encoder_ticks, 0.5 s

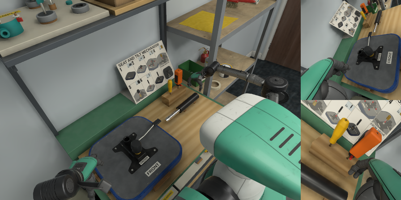R joints 87 80 -87 83 86 -49 5, 548 -498 159, -2 0 -100, 100 -1 -2, 67, tips 15 6 124, 24 88 125, 6 89 125, -10 40 66, -22 39 60. L joints 95 96 -50 116 121 -89 -16, 343 338 418, 1 0 -100, -70 71 -1, 96, tips 15 12 123, 21 -106 124, 4 -106 125, -13 -107 122, -28 -104 102. Torso joints 271. Base. Camera -8 368 1027, 55 -46 -69, -69 -72 -8
3042,2953,1058,2993,3027,1489,2110,67,15,6,124,24,88,125,6,89,125,-10,40,66,-22,39,60,3133,3139,1477,3363,3427,1033,1868,96,15,12,123,21,-106,124,4,-106,125,-13,-107,122,-28,-104,102,271,0,0,2048

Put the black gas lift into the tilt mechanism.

3041,2930,982,2912,3089,1570,2039,68,14,6,124,24,88,125,6,88,125,-10,40,66,-21,39,59,3134,3138,1479,3363,3427,1031,1869,96,15,12,123,21,-106,124,4,-106,125,-13,-107,122,-28,-104,102,271,0,0,2048
